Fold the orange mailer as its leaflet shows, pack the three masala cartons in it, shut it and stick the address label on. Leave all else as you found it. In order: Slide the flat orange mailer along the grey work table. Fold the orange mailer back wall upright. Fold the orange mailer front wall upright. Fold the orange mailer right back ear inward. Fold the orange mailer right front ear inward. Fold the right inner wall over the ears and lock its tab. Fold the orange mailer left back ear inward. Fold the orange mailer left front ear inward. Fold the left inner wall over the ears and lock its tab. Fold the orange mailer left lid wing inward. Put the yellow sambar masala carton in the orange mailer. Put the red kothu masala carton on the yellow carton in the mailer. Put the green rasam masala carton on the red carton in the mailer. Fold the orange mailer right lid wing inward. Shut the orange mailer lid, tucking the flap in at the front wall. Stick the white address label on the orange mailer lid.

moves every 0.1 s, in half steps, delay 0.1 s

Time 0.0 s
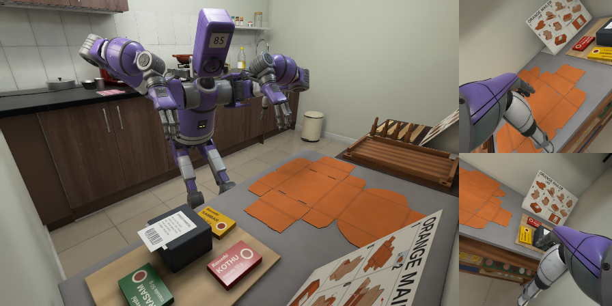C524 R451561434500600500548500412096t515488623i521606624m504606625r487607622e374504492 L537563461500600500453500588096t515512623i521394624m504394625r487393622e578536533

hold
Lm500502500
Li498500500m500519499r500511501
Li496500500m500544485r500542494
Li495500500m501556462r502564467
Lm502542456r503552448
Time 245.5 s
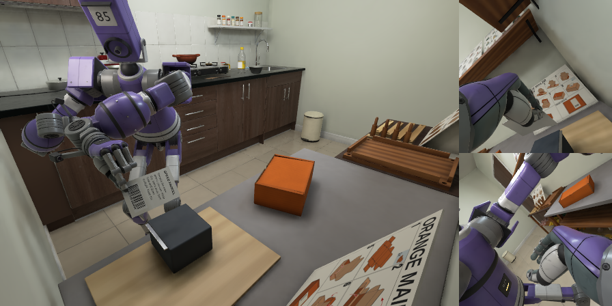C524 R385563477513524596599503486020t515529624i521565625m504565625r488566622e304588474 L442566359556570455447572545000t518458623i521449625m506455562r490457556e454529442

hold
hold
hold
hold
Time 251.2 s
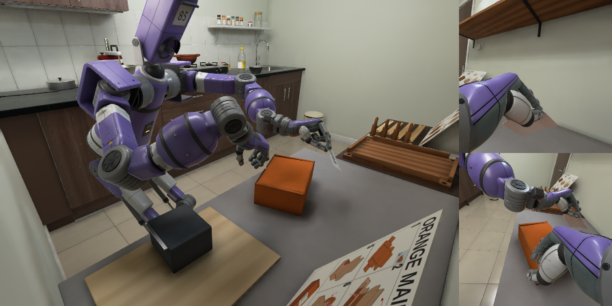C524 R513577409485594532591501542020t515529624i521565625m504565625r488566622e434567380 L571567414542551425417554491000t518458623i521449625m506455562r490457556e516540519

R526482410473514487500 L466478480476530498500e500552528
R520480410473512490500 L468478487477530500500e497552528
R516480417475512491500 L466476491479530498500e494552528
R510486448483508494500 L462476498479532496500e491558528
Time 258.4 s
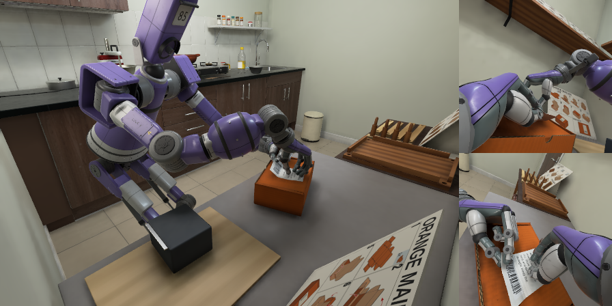C524 R550592421498600508594499533011t515536622i521561624m504564624r488566622e458564398 L540589432469523408429559538000t518458623i521449625m506455562r490457556e489597540

R497518500i500501500
Rt500498501
Ri500501501
Rt500496501i500501501
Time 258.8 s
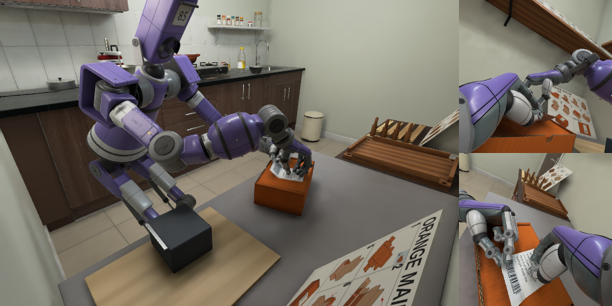C524 R550592421498600508594499533011t515536623i521562624m504563623r488565622e458564398 L540589432469523408429559538000t518458623i521449625m506455562r490457556e489597540

R497520500m500501502
Rt500495501i500501500 L500500500
hold
hold
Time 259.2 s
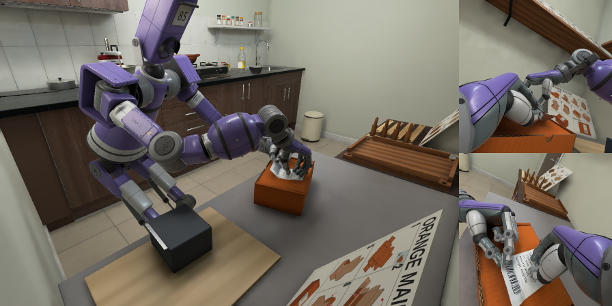C524 R550592421498600508594499533012t515535623i521562625m504562624r488565622e458564398 L540589432469523408429559538000t518458623i521449625m506455562r490457556e489597540

hold
Lt505490496
R496520499i500501501 Lt502496499i499506498
Lt500501500i500499500
R496522499 Lt500502500i500498500
Rt500495501i500502500 Lt501503500i501497500
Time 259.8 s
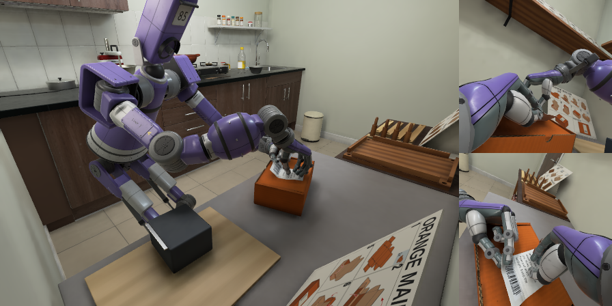C524 R550592421499600508594499533012t515535623i521562625m504562624r488565622e458564398 L540589432469523408429559538000t517459623i521448625m506455562r490457556e489597540

L501502499
Lt501504500i500494500m500500501r500501501
Lt500507500i498494500m500501505r500502505
Rt500498501i500500501 Lt500508501i497494500m500502507r500501505
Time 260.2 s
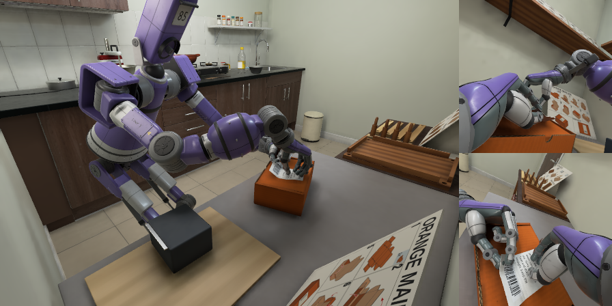C524 R550592421499600508594498533013t516534623i521563625m504562623r488565622e458565398 L540589432469523408429559538000t516463623i521444625m506455563r490457556e489597540

Rt500499501 Lt500508501i496496500m500502508r500501505
Rm500502501 Lt500506501m500500506r500501505
Rt500498501 L497500500t500504501i497499500m500500505r500501505
Rt500497501i500501500 L491500503i499500501m500500502
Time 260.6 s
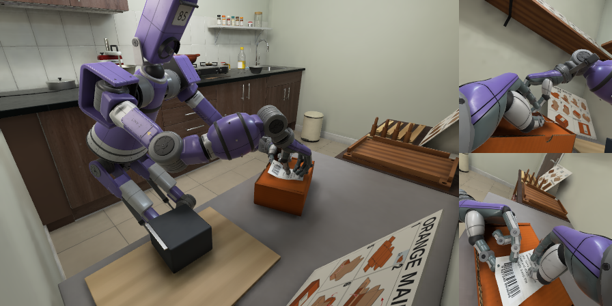C524 R550592421499600508594498533012t516535623i521562625m504562624r488565622e458565398 L540589432469523408429559538009t514471624i517438625m506457572r490459563e489597540

Rt500496501 L489500506i499500501m500500502
L489500506t503501501i499500500
Ri500501500 L506500497t505501501
Lt507501501
